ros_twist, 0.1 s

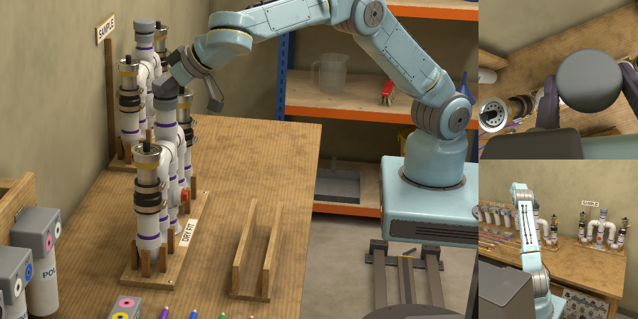R 662 389 352, 72 -13 -68, -18 -98 -1, 54. Base. Camera 320 1854 903, 11 -90 -42, -99 -14 3

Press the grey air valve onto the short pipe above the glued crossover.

twist: {linear: {x: 0.000, y: 0.001, z: -0.041}, angular: {x: 0.00, y: 0.00, z: 0.00}}
gripper: {position: 0.040}
cmd_vel: {linear: {x: 0.000, y: 0.000}, angular: {z: 0.00}}
